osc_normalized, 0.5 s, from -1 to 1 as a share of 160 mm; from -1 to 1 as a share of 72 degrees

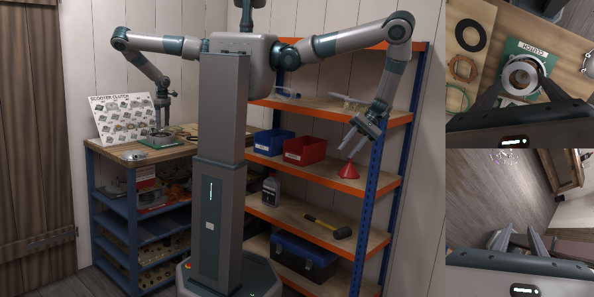R 15 -530 1044, -64 30 -71, -31 74 60, 42. L 89 560 966, 0 0 -100, -95 -30 0, 100. Base. Camera -1505 -943 1470, 80 54 -28, 57 -82 4

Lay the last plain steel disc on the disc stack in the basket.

[0.002, 0.001, 0.000, 0.000, 0.000, 0.000, 0.33, -0.051, 0.011, -0.006, 0.000, 0.000, 0.000, -0.41, 0.000, 0.000, 0.000]
